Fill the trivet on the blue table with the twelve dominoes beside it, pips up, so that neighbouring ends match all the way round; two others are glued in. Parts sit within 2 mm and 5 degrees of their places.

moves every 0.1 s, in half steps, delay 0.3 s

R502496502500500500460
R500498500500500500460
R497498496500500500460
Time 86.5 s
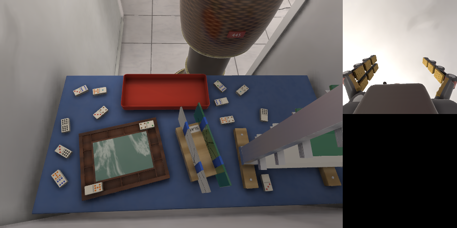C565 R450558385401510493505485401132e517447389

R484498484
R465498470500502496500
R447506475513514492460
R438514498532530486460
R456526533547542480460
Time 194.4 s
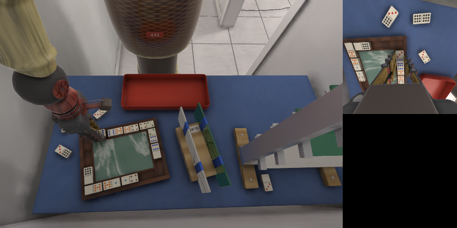C565 R446640296500600500476500597024e459474336

R504504502
R504508502
R502508500498498502500
R502508502
R502508502
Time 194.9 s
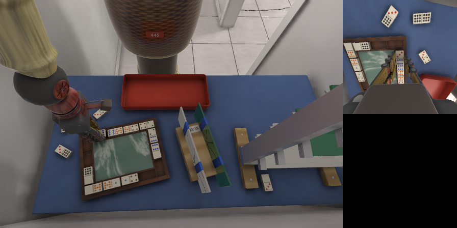C565 R446641296500600500476500597024e459475336

R502506502
R500502502
R500500502
hold
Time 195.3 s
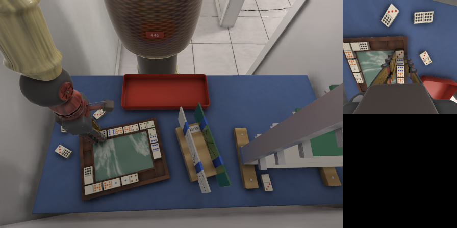C565 R447643296500600499475501597024e459477335

hold
R502500502500500500510
R502500502500500500508
hold
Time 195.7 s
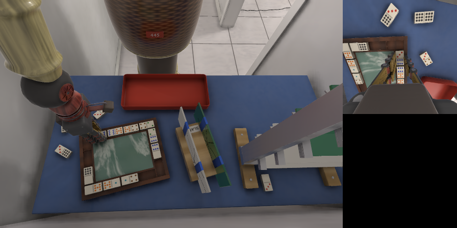C565 R446644296500600499475501597024e459477335

hold
hold
hold
hold
hold
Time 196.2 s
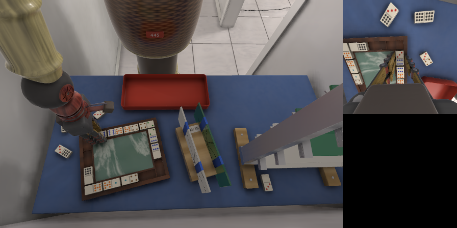C565 R446644296500600500475500597032e459478335

R502490500500500500507
R502484500
R498476500500502500500
R492472499500508500500
R477470489500520500500
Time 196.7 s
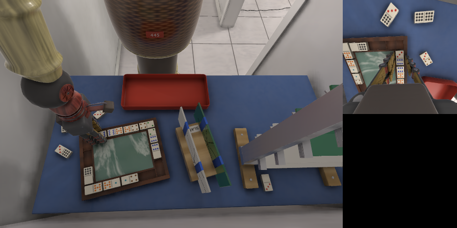C565 R446643296500600499475501597032e459477335

R458474479500534500500
R436482466500552500500
R421492458500566500500
R419500456500568500500
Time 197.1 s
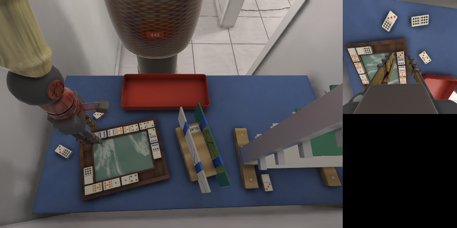C565 R442638294500600499488501599039e457474337

R426508461500562500500
R445510471500546500500
R466508482500530502500
R487506492498514502500
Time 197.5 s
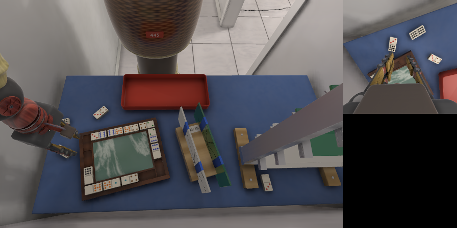C565 R426639285501600500533500594039e449479335

R498504498
hold
R502498502500500500500
hold
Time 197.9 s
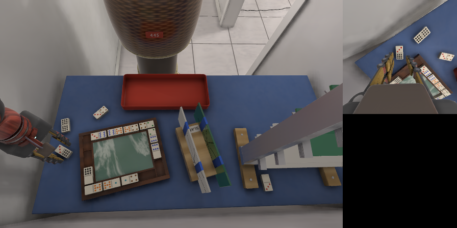C565 R421641282500600500546500589039e446483335

hold
hold
R502502502
R502508500
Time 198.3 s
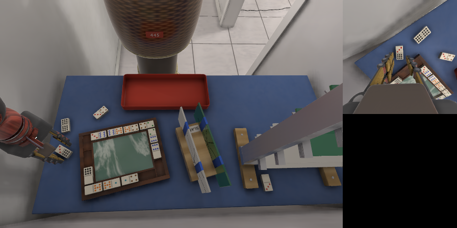C565 R421641282500600500546500589039e446483334

R502514500
R502514500
R502514502
R502512502500500502478
R502508502
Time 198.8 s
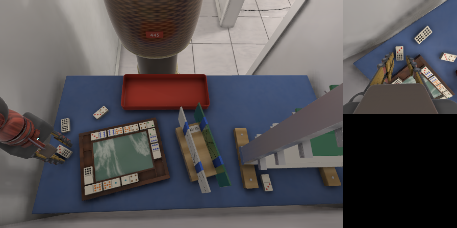C565 R421644282500600500546500589039e446486333

hold
hold
hold
hold
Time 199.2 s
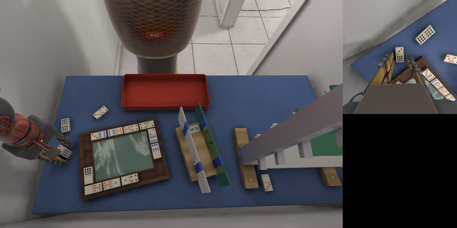C565 R421647282500600500546500589039e446488333

hold
R502490500
R502482502
R504468502500502500490
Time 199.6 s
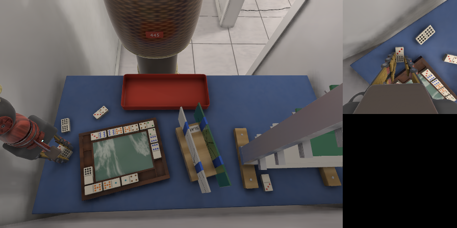C565 R421646282500600500546500589024e446488333

R505462505500508500500
R515458508500522500500
R527460511500538498500
R542468515500558498500
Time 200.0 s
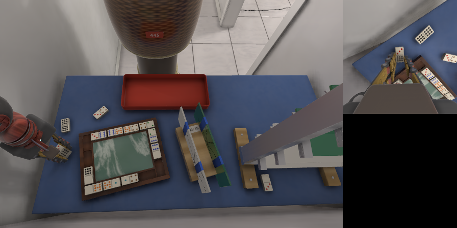C565 R421643282500600500547500588024e447484334

R552478521500574500500
R556490523500580500500
R552496521500574498500
R538504515500556498500
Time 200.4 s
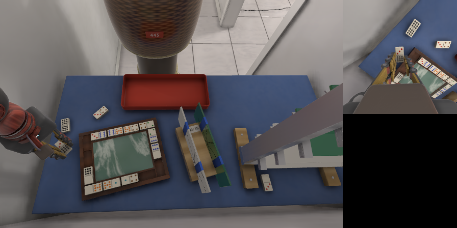C565 R427636284500600500572500569024e451477336

R525510511500538498500
R513514506500520500500
R506512503500508500500
R502508500
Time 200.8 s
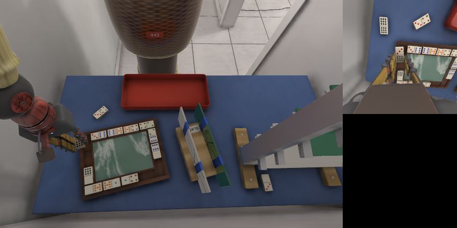C565 R437636287500600500595500530024e455475336

R502504502
R502502502
hold
R502498502
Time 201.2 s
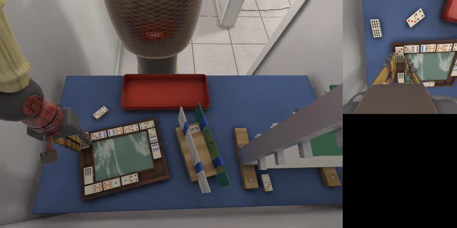C565 R437639288500600500597500524024e455477335

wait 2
R502498502
R500502502
R500506502
R500508502
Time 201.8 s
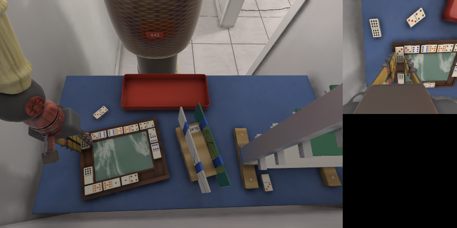C565 R438640288500600500597500524024e455478335

R502508502
R502506502
R502504500
R502502500
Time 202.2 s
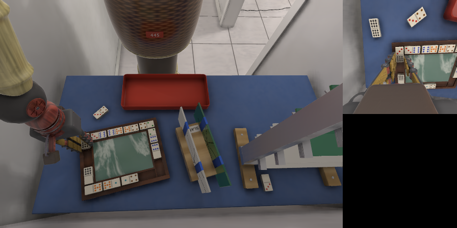C565 R437642288500600500597500524024e455480334

R502502502
hold
hold
R502500502500500500510
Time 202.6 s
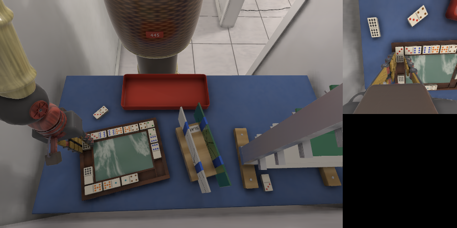C565 R437644288500600500597500524024e455481333

R502500502500500500508
hold
hold
hold
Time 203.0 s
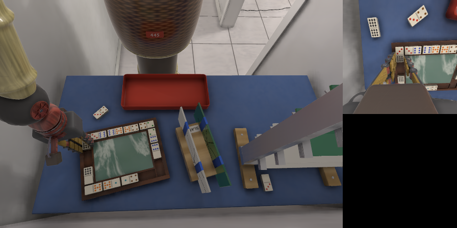C565 R437644288500600500597500524024e455481333

hold
R502494502
hold
hold
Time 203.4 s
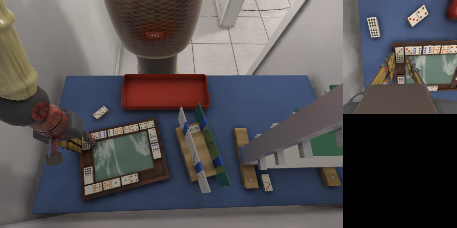C565 R437644288500600500597500524032e455481333

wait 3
R502492502500500500507
R502486502
R500476504
R493472509
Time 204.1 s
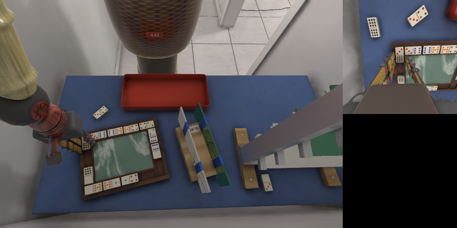C565 R437644288500600500597500524032e455481333

R479470520
R464474534
R444482549500498500500
R430492560
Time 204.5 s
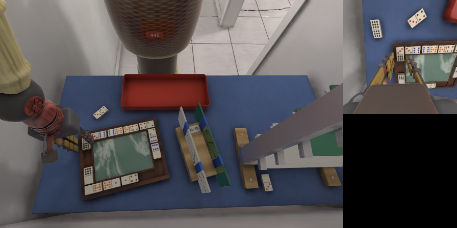C565 R435639289500600500597500524039e454477336

R430504564500498500500
R435508556
R453510540500498502500
R471510527
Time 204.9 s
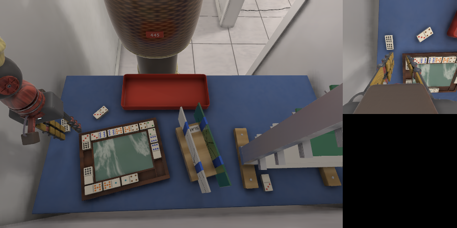C565 R422638300501600500597499525039e445474342

R488508513
R497504506
R502500502
hold
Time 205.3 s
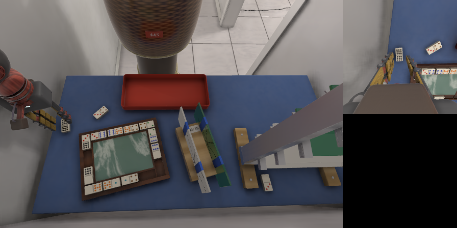C565 R415640306500600499597500526039e439476345

R502498502
hold
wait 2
R502502502
R502508502
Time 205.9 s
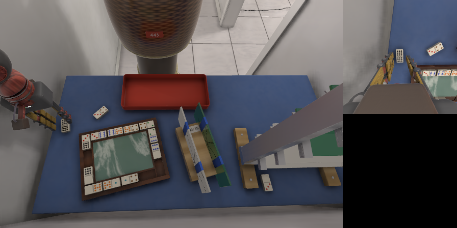C565 R415641306500600500597500526039e439477345

R502514502
R500514500
R500514500
R502512502500500500478
R502508502
